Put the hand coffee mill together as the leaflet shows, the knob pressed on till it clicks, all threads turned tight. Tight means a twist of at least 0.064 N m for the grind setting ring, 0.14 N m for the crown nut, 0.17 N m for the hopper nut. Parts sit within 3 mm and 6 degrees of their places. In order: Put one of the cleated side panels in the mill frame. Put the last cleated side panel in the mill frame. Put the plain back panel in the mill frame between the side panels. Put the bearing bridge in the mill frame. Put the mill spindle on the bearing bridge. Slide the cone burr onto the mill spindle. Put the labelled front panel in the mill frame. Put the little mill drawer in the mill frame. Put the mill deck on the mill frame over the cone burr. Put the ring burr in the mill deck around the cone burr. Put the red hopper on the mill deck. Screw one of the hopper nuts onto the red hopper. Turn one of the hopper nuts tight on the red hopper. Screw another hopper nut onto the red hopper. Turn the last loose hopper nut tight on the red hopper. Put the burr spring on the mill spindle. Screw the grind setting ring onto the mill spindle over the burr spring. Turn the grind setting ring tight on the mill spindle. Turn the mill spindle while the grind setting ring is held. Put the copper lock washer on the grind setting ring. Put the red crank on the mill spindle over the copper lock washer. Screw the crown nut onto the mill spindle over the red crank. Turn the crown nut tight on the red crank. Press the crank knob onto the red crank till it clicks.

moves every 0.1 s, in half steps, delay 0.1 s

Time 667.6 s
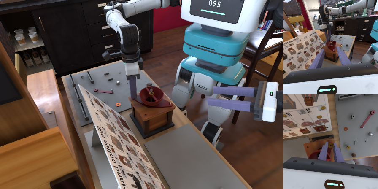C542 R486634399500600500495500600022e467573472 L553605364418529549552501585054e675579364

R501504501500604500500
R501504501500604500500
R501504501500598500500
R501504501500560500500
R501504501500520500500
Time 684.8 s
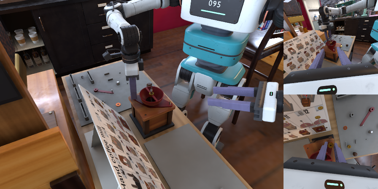C542 R487634399500600500481500598028e467573471 L553605364418529549552501585054e675579364

R500500500500398500500
R500500500500398500500
R500500500500398500500
R500500500500398500500
R500500500500398500500
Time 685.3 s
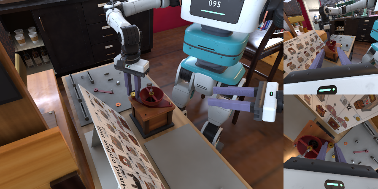C542 R487634400500600500408499539028e466571471 L553605364418529549552501585054e675579364

R500500500501398499500
R500500500501398499500
R500500500499398499500
R500498500500396500500
R500498500500396500500
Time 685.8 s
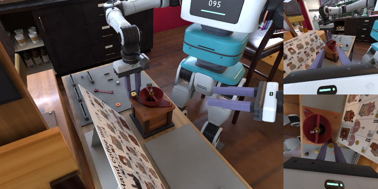C542 R487634399500600500416500445028e466570472 L553605364418529549552501585054e675579364

R500500500500398500500
R499502501500398500500
R500500500500398500500
R501500499500398500500
R500500500500398500500
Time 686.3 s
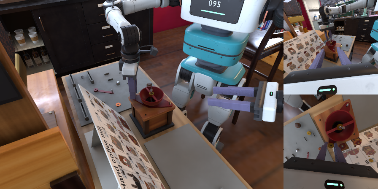C542 R487634400500600500499500400028e466569472 L553605364418529549552501585054e675579364

R500500500503398500500
R500500500501398501500
R500500500500398500500
R499500501500398500500
R500500500500422500500
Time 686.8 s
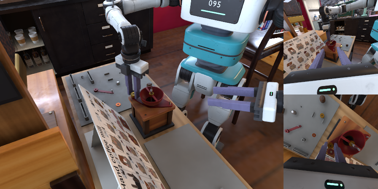C542 R487634400500600500583500444028e466568472 L553605364418529549552501585054e675579364

R501500499500462500500
hold
hold
R499500501500502500489
hold
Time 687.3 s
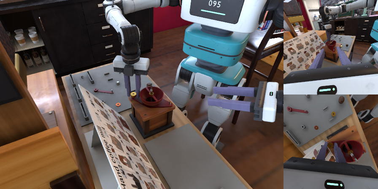C542 R487634399500600500597500477028e466568472 L553605364418529549552501585054e675579364

R500500500
hold
hold
hold
R501500499500522500494e501494496
R501500499500564500500
